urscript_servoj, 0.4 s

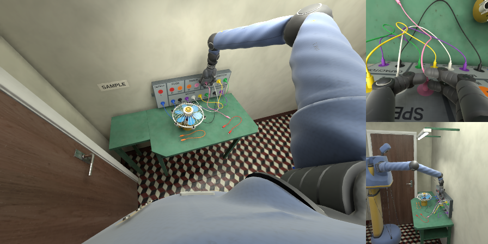R joints 101 37 -125 71 -62 14 34, 948 -410 202, 8 1 -100, -6 100 0, 0, tips 0 -13 159, 15 3 160, -15 12 161. Torso joints 867. Base. Head -12 53. Camera 132 -24 854, 59 -13 -80, -22 -98 0
servoj([1.7574, 0.6398, -2.1736, 1.2474, -1.0755, 0.2445, 0.5889])
rq_move(255)
set_thumb([0.000, -0.013, 0.159])
set_index([0.015, 0.003, 0.160])
set_middle([-0.015, 0.012, 0.161])
set_torso([0.867])
set_base([0.000, 0.000, 0.0000])
set_head([-0.2177, 0.9177])

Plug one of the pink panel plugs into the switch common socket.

servoj([1.7573, 0.6392, -2.1740, 1.2462, -1.0766, 0.2465, 0.5885])
rq_move(234)
set_thumb([0.000, -0.021, 0.159])
set_index([0.015, 0.020, 0.160])
set_middle([-0.015, 0.020, 0.160])
set_base([0.000, 0.000, 0.0001])
